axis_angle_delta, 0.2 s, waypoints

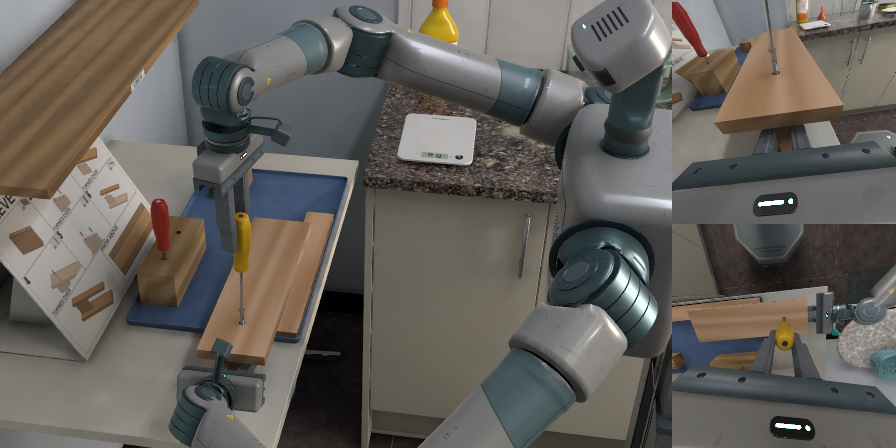R 610 101 281, 0 -2 -100, 21 98 -1, 28. L 610 104 31, 4 -91 -41, -100 -4 0, 18. Base. Camera 201 1258 1136, 17 -81 -56, -98 -21 0

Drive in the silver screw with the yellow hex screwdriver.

right position: 0.1 0.0 -0.2; rotation: 0.02 -0.02 -1.00 36.7; gripper: 0.0
left position: 0.0 0.0 -0.2; rotation: 0.97 0.20 0.14 0.8; gripper: 0.0
base: 0.0 0.0 0.0
